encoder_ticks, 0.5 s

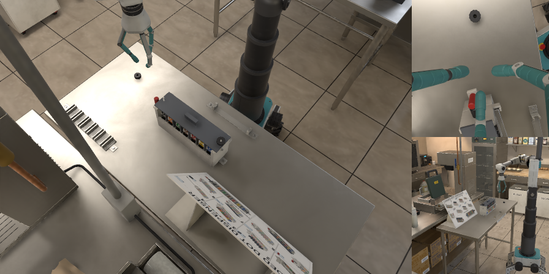R joints 78 77 -93 119 -101 78 107, 368 -310 177, 1 0 -100, -45 89 0, 36, tips 0 -24 199, 21 12 199, -21 12 200. Torso joints 537. Base. Camera 964 184 998, -44 -19 -88, -42 91 1
2933,2919,986,3404,903,2934,3268,36,0,-24,199,21,12,199,-21,12,200,537,0,0,2048

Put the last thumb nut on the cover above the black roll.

2829,3015,943,3338,859,2789,3202,35,0,-24,200,21,12,199,-21,12,200,537,0,0,2048
